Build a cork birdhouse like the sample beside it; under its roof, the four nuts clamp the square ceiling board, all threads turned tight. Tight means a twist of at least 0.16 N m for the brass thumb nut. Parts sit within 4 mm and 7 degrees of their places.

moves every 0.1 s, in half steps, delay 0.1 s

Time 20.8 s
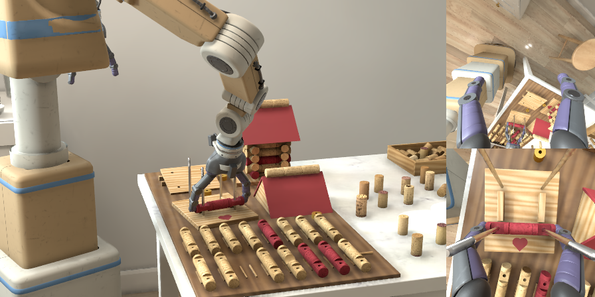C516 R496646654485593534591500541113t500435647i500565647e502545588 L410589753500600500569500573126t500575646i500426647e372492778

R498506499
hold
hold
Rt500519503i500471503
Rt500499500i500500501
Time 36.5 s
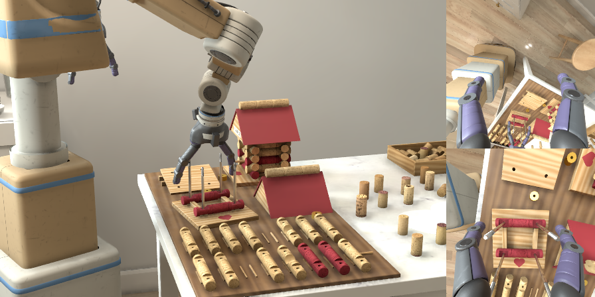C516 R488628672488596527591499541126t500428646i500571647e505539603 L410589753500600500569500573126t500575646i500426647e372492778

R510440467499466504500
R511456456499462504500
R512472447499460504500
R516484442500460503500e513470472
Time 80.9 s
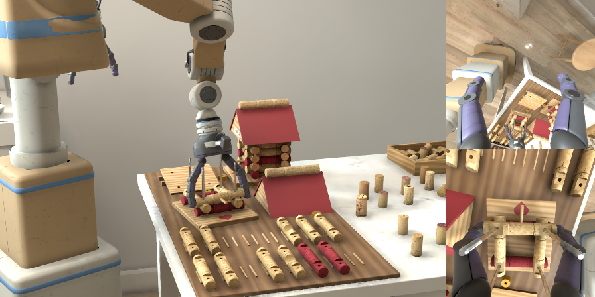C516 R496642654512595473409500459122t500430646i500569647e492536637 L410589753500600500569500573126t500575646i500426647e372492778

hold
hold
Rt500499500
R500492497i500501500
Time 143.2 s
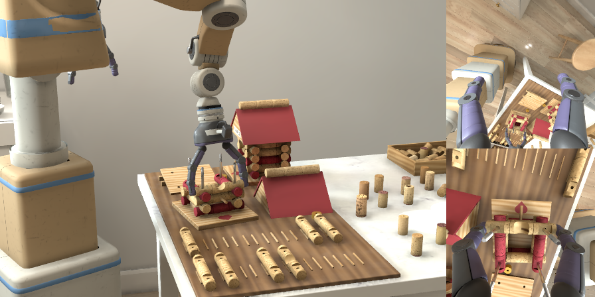C516 R496634654510597478409500459113t500436646i500566647e499528633 L410589753500600500569500573126t500575646i500426647e372492778

R501500498
R500500500
R497500500
R497500498
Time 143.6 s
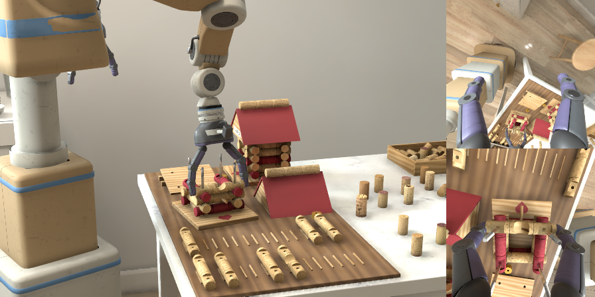C516 R496634654510597478409500459113t500436646i500566647e498528634 L410589753500600500569500573126t500575646i500426647e372492778

R496500495
R499500494
R500500493
R501500496
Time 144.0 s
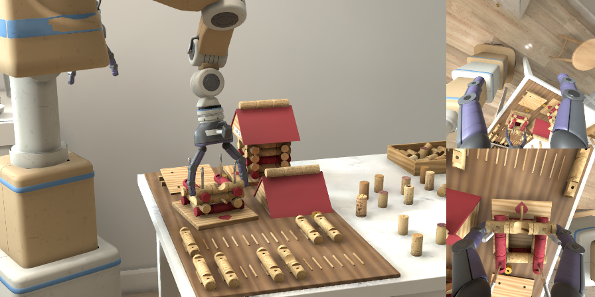C516 R496634654510597478409500459113t500436646i500565647e499528633 L410589753500600500569500573126t500575646i500426647e372492778

R501500498
hold
R498502496
R498506496
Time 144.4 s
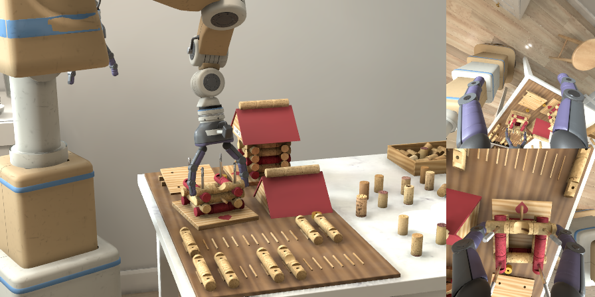C516 R496635654510597478409500459113t500436646i500566647e499528633 L410589753500600500569500573126t500575646i500426647e372492778

R498508496
R498508496
hold
hold
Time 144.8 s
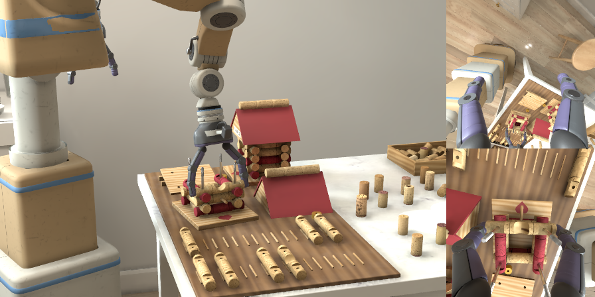C516 R496635654511597478409501459113t500436646i500566647e498529634 L410589753500600500569500573126t500575646i500426647e372492778

R498502496t500519503i500470503
R498498496t500499500i500500501
Rt500498500i500502500
Rt500497500i500504500
Rt500494500i500505500
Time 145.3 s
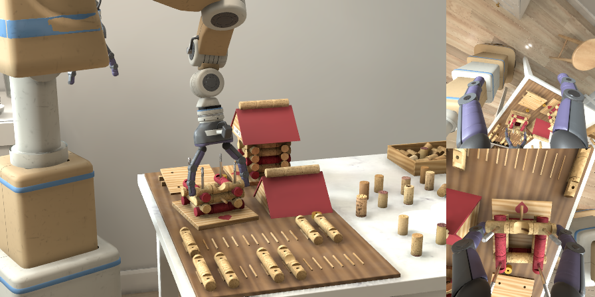C516 R496635654510597478409501459118t500433646i500568647e498529633 L410589753500600500569500573126t500575646i500426647e372492778

Rt500494500i500505500
Rt500497500i500501500
Ri500498500
hold
hold
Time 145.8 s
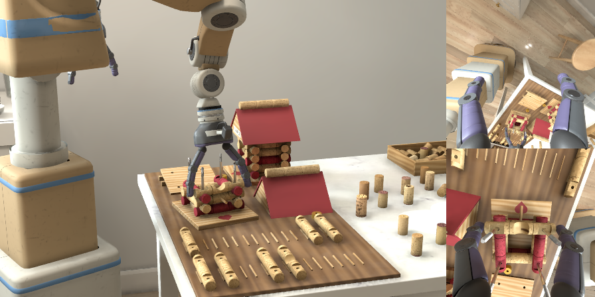C516 R496635654510597478409500459126t500428646i500571647e498529633 L410589753500600500569500573126t500575646i500426647e372492778

hold
hold
R500498497
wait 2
Rt500505500i500496500
hold
Rt500505500i500496500
Rt500503500i500501500
Rt500505502i500491502
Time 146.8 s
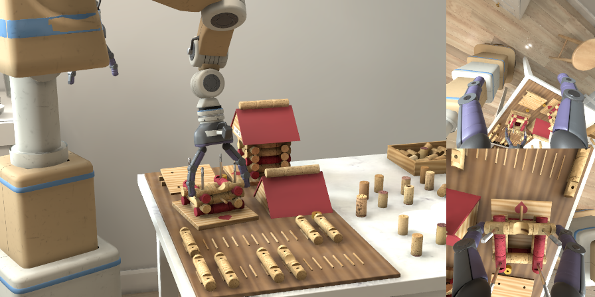C516 R496635654510597478409500459118t500433646i500568647e498529633 L410589753500600500569500573126t500575646i500426647e372492778

Rt500519504i500468504
Rt500532503i500447499
Rt500537502i500443497
Rt500538500i500443495
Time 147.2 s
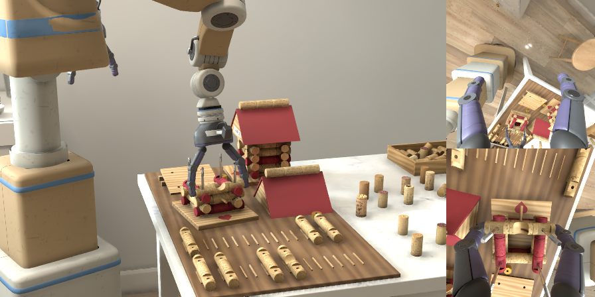C516 R496635654510597478409500459113t500435647i500565647e498529633 L410589753500600500569500573126t500575646i500426647e372492778

hold
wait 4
R500496497
R500494497
R500492497
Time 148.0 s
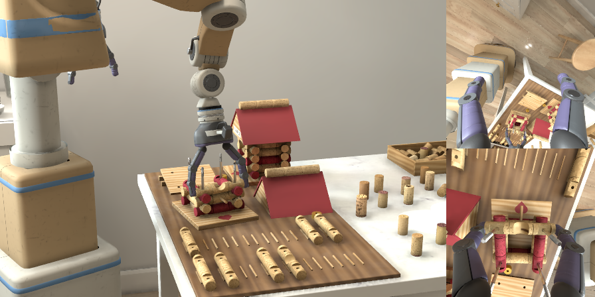C516 R496635654510597478409500459113t500435647i500565647e499528633 L410589753500600500569500573126t500575646i500426647e372492778

hold
hold
R500500497
R500504497
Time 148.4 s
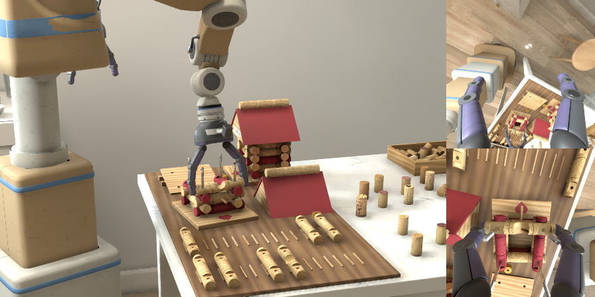C516 R496634654510597478409500459113t500435647i500565647e499528633 L410589753500600500569500573126t500575646i500426647e372492778

R500508497
R500508497
hold
hold
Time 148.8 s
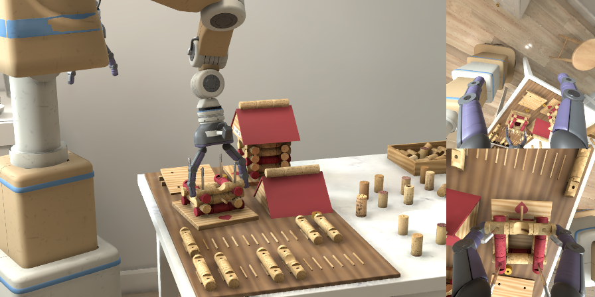C516 R496635654511597478409501459113t500435647i500565647e498529634 L410589753500600500569500573126t500575646i500426647e372492778

R500500497
R498494496
R499494494
hold
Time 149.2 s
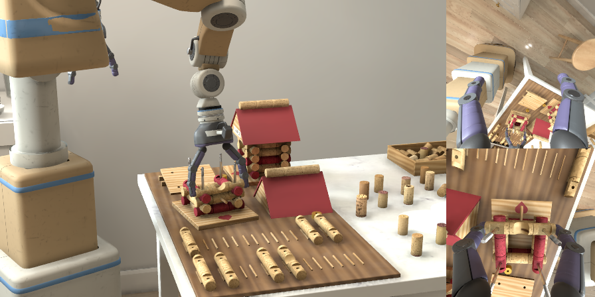C516 R496635654510597478409500459113t500435647i500565647e499529633 L410589753500600500569500573126t500575646i500426647e372492778

R498498496
R497498498
hold
R499498502
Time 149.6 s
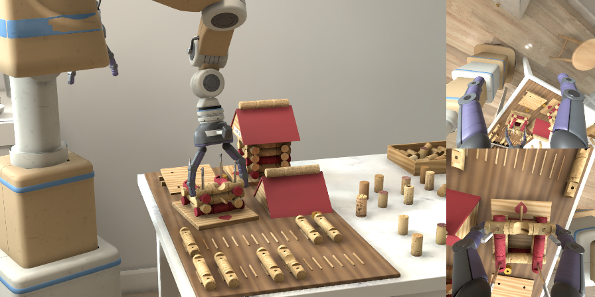C516 R496635654510597478409500459113t500435647i500565647e499529633 L410589753500600500569500573126t500575646i500426647e372492778

R500498500
R501498498
R501498496
R500498493
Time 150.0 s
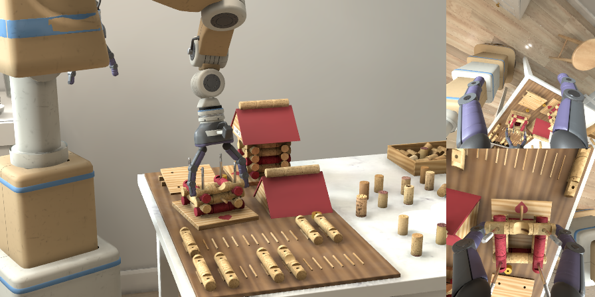C516 R496635654510597478409500459113t500435647i500565647e498529633 L410589753500600500569500573126t500575646i500426647e372492778

R498498493
R497500498
hold
R499498502
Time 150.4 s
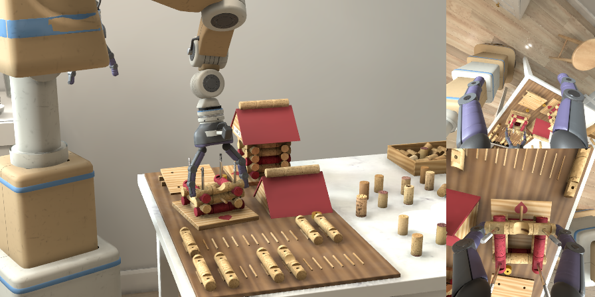C516 R496635654510597478409500459113t500435647i500565647e498529633 L410589753500600500569500573126t500575646i500426647e372492778

R500500500
R501500498
hold
R498502496
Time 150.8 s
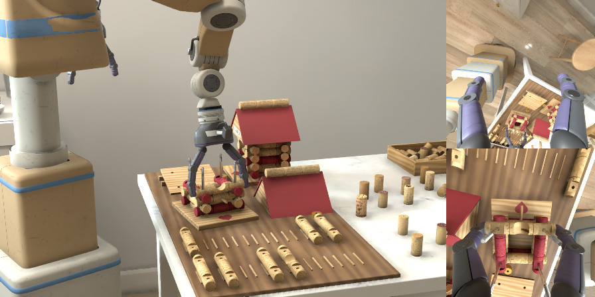C516 R496635654510597478409500459113t500435647i500565647e498529633 L410589753500600500569500573126t500575646i500426647e372492778

R498504496
hold
R500504497
hold
hold
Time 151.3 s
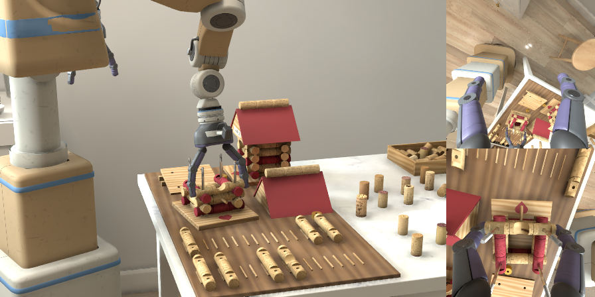C516 R496635654511597478409501459113t500435647i500565647e498529633 L410589753500600500569500573126t500575646i500426647e372492778

R498500496
R498494496
R498494499
R498496499
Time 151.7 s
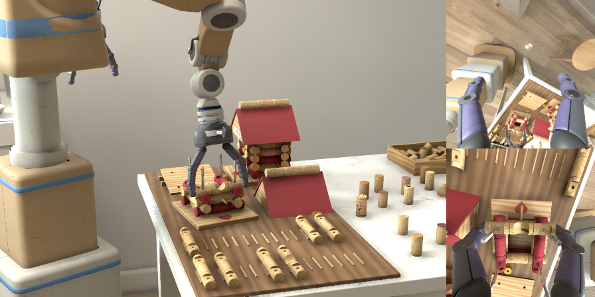C516 R496635654510597478409500459113t500435647i500565647e498529633 L410589753500600500569500573126t500575646i500426647e372492778

R497498498
R496498495
R499498494
R502498494
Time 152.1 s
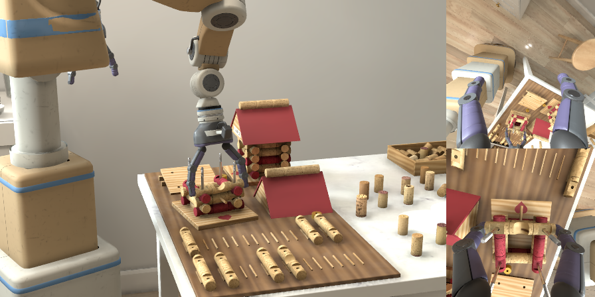C516 R496635654510597478409500459113t500435647i500565647e499529633 L410589753500600500569500573126t500575646i500426647e372492778

R502498497
R503498500
R500498500
R497498500
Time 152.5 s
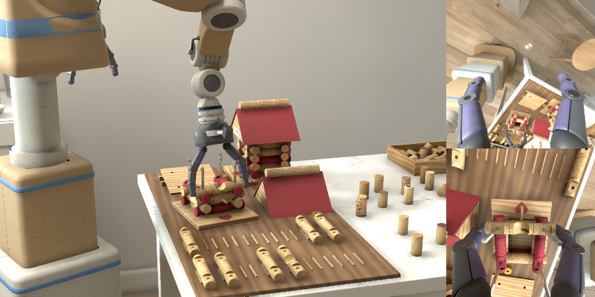C516 R496635654510597478409500459113t500435647i500565647e498529633 L410589753500600500569500573126t500575646i500426647e372492778

R495500496
hold
R499498494
R502498494
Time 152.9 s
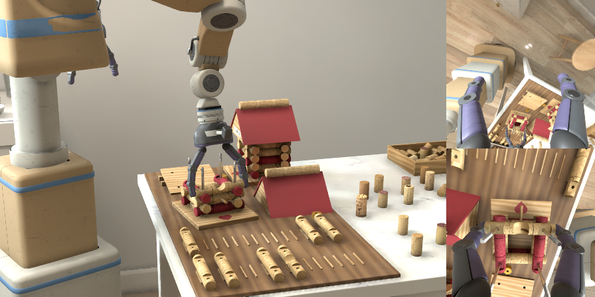C516 R496635654510597478409500459113t500435646i500565647e498529633 L410589753500600500569500573126t500575646i500426647e372492778

R502500497
hold
R500500497
R500502497
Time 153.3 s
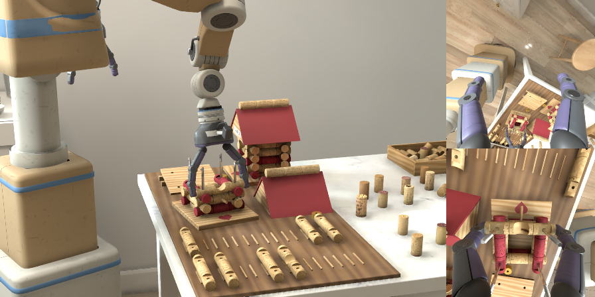C516 R496635654510597478409500459113t500435646i500565647e498529633 L410589753500600500569500573126t500575646i500426647e372492778

R500504497
hold
R498504496
hold
hold
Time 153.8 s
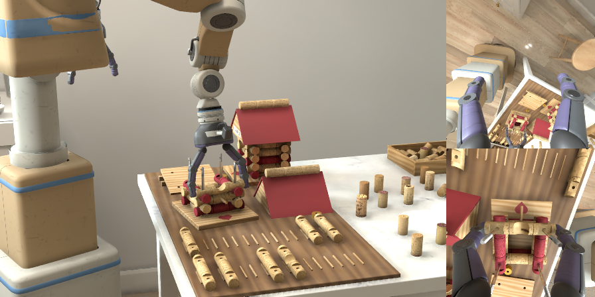C516 R496635654511597478409501459113t500435646i500565647e498529633 L410589753500600500569500573126t500575646i500426647e372492778

R500498497
R500494497
hold
hold
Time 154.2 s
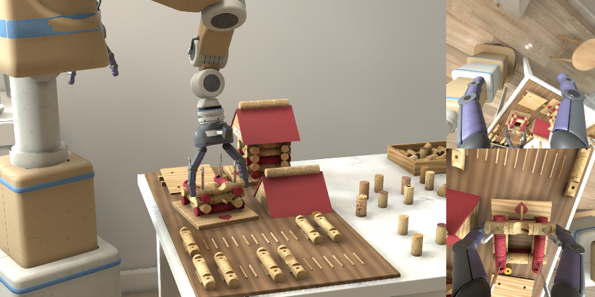C516 R496635654510597478409500459113t500435646i500565647e499529633 L410589753500600500569500573126t500575646i500426647e372492778

R498498496
hold
R497498498
R498498499
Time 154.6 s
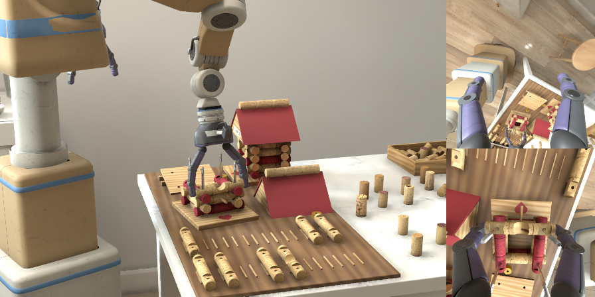C516 R496635654510597478409500459113t500435646i500565647e498529633 L410589753500600500569500573126t500575646i500426647e372492778

R501498498
hold
R501498496
R499498494
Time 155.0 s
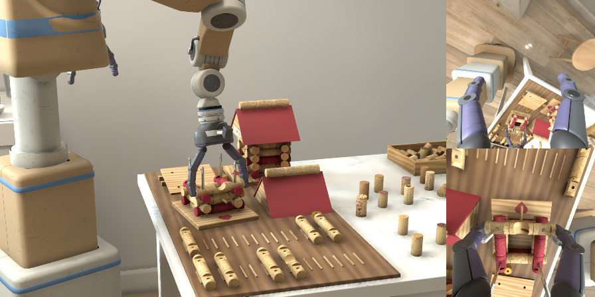C516 R496635654510597478409500459113t500435646i500565647e498529633 L410589753500600500569500573126t500575646i500426647e372492778

R498498496
hold
R498500499
hold
hold
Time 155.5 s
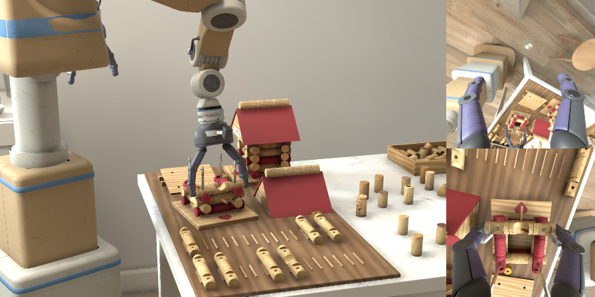C516 R496635654510597478409500459113t500435646i500565647e498529633 L410589753500600500569500573126t500575646i500426647e372492778

R501500498
R500500497
R498502496
R498504496
R500504497
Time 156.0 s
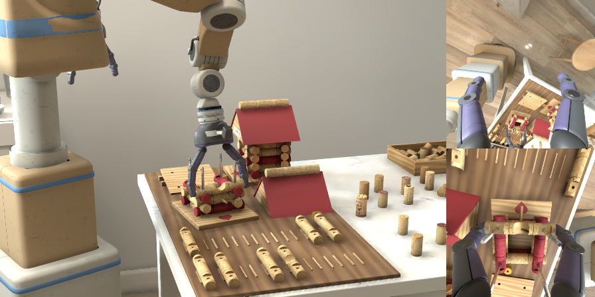C516 R496635654510597478409500459113t500435646i500565647e498529633 L410589753500600500569500573126t500575646i500426647e372492778

hold
hold
R498500496
R498494496
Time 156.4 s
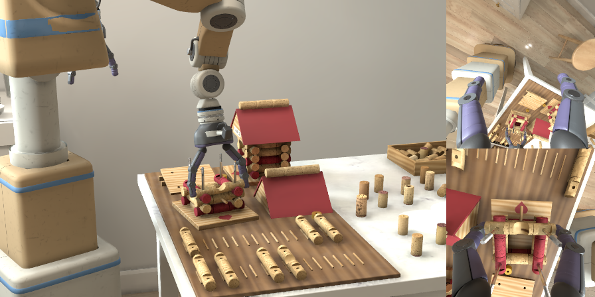C516 R496635654511597478409501459113t500435646i500565647e498529633 L410589753500600500569500573126t500575646i500426647e372492778

R498494499
R497496500
R497498498
R496498495
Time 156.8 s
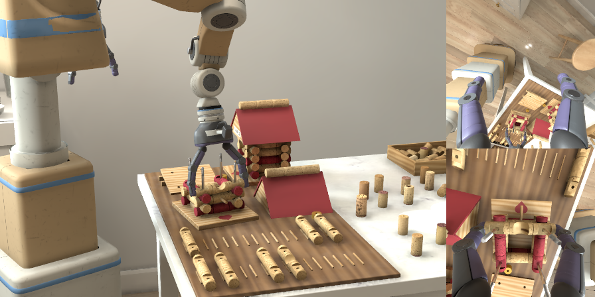C516 R496635654510597478409500459113t500435646i500565647e498529633 L410589753500600500569500573126t500575646i500426647e372492778

R500498493
R502498494
R504498498
R503498500
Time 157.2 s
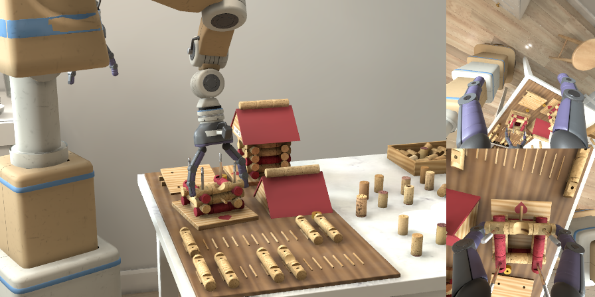C516 R496635654510597478409500459113t500435647i500565647e499529633 L410589753500600500569500573126t500575646i500426647e372492778

R500498500
R496500499
R494500498
R495498494
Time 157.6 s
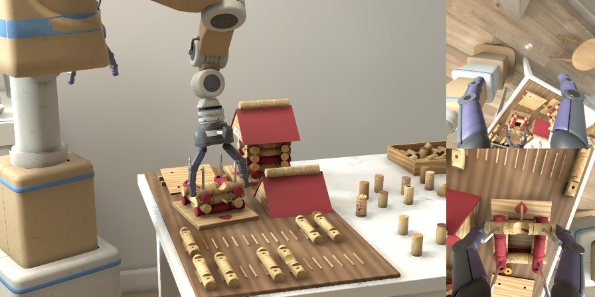C516 R496635654510597478409500459113t500435646i500565647e498529633 L410589753500600500569500573126t500575646i500426647e372492778

R498498493
R502500494
R504500498
R503500500
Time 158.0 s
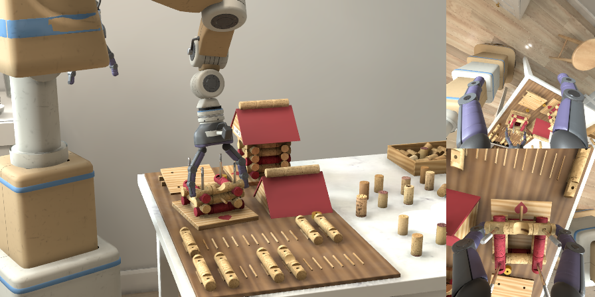C516 R496635654510597478409500459113t500435646i500565647e499529633 L410589753500600500569500573126t500575646i500426647e372492778

hold
R500502497
R500504497
hold
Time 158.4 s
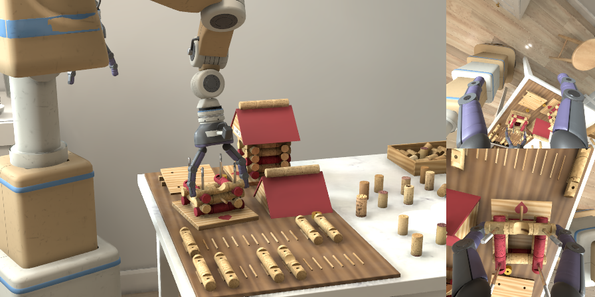C516 R496635654510597478409500459113t500435646i500565647e498529633 L410589753500600500569500573126t500575646i500426647e372492778

R500504497
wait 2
R500502497t500519503i500470503
R500498497t500499500i500500501
Rt500498500i500502500
Rt500496500i500504500
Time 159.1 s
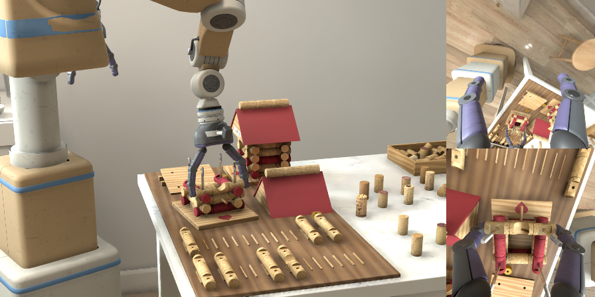C516 R496635654510597478409500459117t500434646i500567647e498529633 L410589753500600500569500573126t500575646i500426647e372492778

Rt500493500i500505500
Rt500492500i500506500
Rt500495500i500503500
Rt500499500
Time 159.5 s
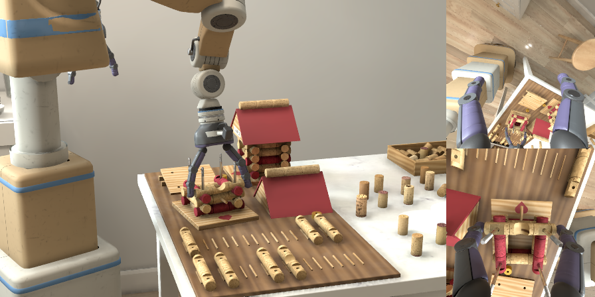C516 R496635654510597478409500459126t500425646i500574647e498529633 L410589753500600500569500573126t500575646i500426647e372492778

hold
R500498497502500501500
R500498497508500503500
R499498494515500506500
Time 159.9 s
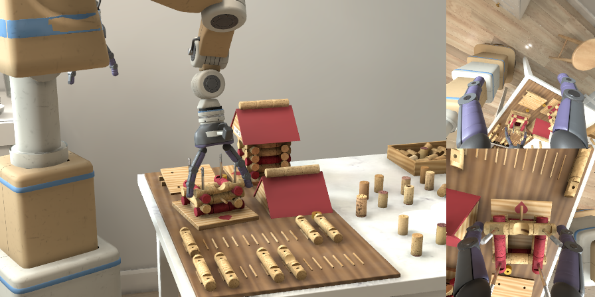C516 R496635654509598480409500459126t500426646i500573647e499529632 L410589753500600500569500573126t500575646i500426647e372492778

R500498493523500510500
R502500491528500513500
R503500492531500516500
R500500493534500515500
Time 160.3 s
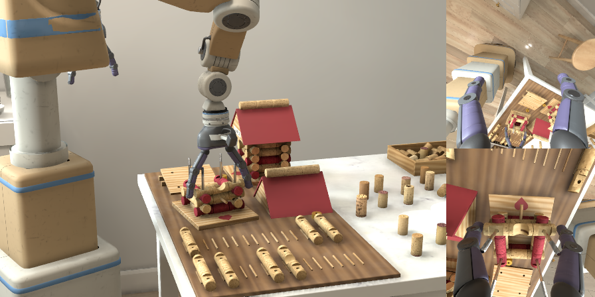C516 R496636654500600499409500459126t500425646i500574647e507528617 L410589753500600500569500573126t500575646i500426647e372492778

R502500491532500514500
R502500491534500515500
R500504493535500514500
R500508493533500512500
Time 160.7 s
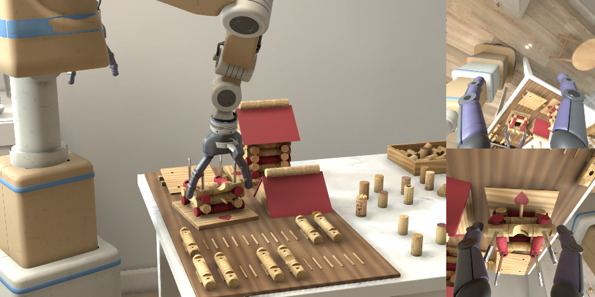C516 R496636653491597522409500459126t500426646i500574647e510528599 L410589753500600500569500573126t500575646i500426647e372492778

R499512494534498511500
R499514494536498509500
R500516493534500508500
R500514493530500507500
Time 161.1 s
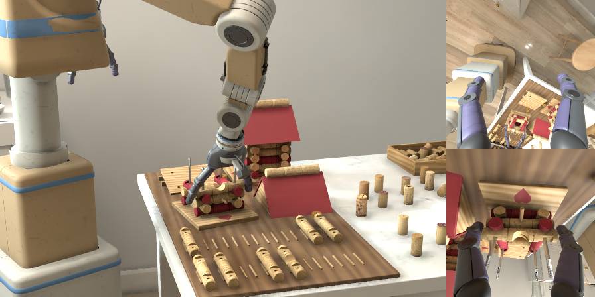C516 R496639653484588544409504459126t500425646i500574647e508533586 L410589753500600500569500573126t500575646i500426647e372492778

R499510494522500504500
R497506498516500502500t500501500
hold
hold
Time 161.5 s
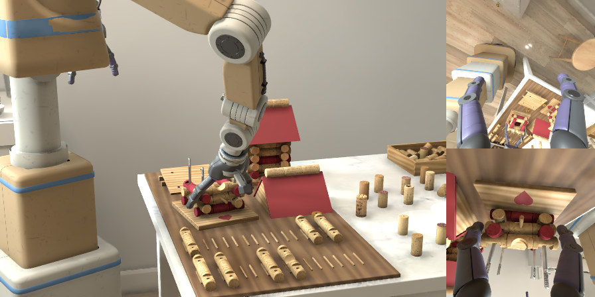C516 R496641653482582555409507459126t500426646i500574647e506537582 L410589753500600500569500573126t500575646i500426647e372492778

hold
R498498499
hold
hold
R497496500
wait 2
